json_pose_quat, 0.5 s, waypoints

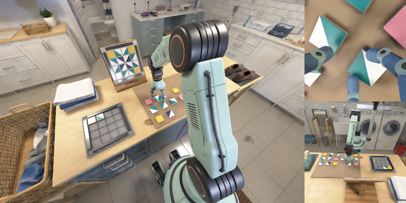R 425 -95 36, -25 -3 -97, 96 9 -25, 48, tips 0 -41 146, 25 11 149, -25 11 149. Base. Camera 41 175 601, 53 -29 -79, -48 -88 0
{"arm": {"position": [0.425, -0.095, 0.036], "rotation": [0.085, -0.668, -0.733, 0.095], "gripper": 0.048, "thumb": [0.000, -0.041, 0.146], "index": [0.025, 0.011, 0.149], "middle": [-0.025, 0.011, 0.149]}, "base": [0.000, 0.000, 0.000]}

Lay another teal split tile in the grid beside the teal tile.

{"arm": {"position": [0.433, -0.025, 0.069], "rotation": [0.090, -0.673, -0.727, 0.096], "gripper": 0.033, "index": [0.012, 0.009, 0.146], "middle": [-0.011, 0.009, 0.145]}}
